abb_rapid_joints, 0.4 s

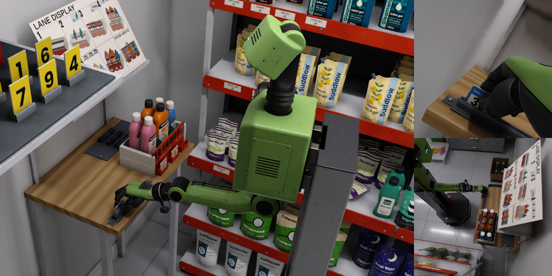R joints -9 -4 97 -21 3, 513 -121 895, 49 9 -87, 87 -8 48, 0, tips 19 57 117, 22 69 127, 4 69 125, -10 38 59. Torso joints 851. Base. Camera -16 1077 2125, 17 -80 -58, -96 -26 7
MoveAbsJ [-9.3,-4.4,96.7,-21.1,2.6], vmax, fine, tool0;
g_MoveTo 0.0;
Set_thumb [19.0,56.9,116.6];
Set_index [21.7,69.2,127.3];
Set_middle [3.7,69.0,125.3];
Set_ring [-9.8,37.7,58.8];
Set_torso [850.9];
Set_base [0.0,0.0,0.0];

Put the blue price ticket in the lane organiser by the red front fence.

MoveAbsJ [-10.4,-3.6,102.1,-23.0,3.5], vmax, fine, tool0;
Set_thumb [19.8,60.9,115.4];
Set_index [21.4,65.9,126.7];
Set_middle [3.7,68.8,125.2];
Set_ring [-9.8,37.8,58.9];
